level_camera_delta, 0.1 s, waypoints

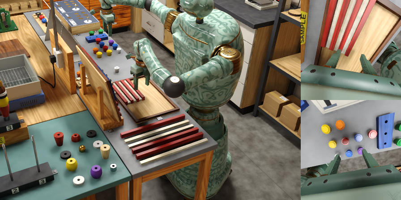R -227 984 2119, 1 100 0, -46 0 89, 67. L -11 1024 1595, -1 100 0, 77 0 64, 60. Base. Camera 1101, 2 57 82, 100 -3 0

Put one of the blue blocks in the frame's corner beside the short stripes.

R469516568501497501500 L539485443500472499500 B500500500
